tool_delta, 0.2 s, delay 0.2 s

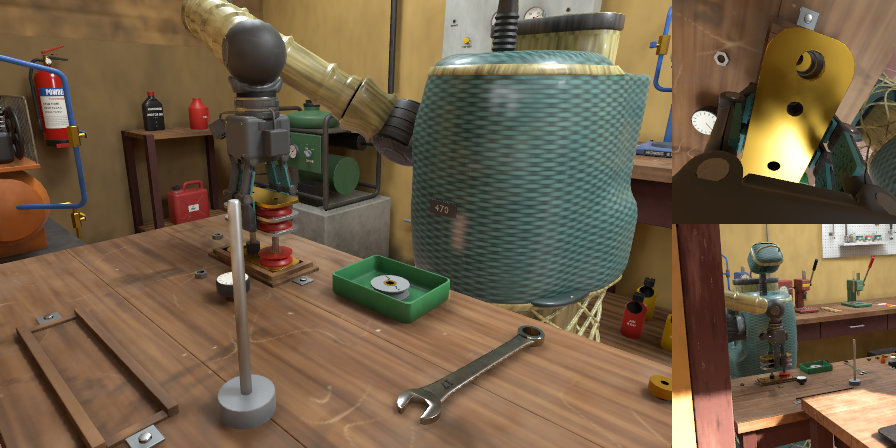R -113 191 659, 0 100 0, 69 0 72, 57. Camera 1075, 0 30 95, 100 0 0

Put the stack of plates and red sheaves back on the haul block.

R501500509500500500488
